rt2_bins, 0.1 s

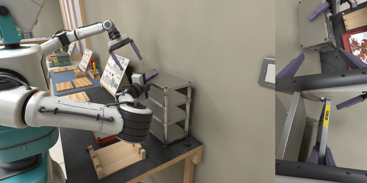R 639 36 318, 89 45 10, -11 1 99, 14. L 588 232 360, 30 -46 -83, -95 -3 -32, 128. Base. Camera 192 -678 582, 39 84 -38, 89 -44 -5

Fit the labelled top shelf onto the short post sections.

0 128 127 128 129 128 128 255 128 128 128 128 128 128 0 128 128 128
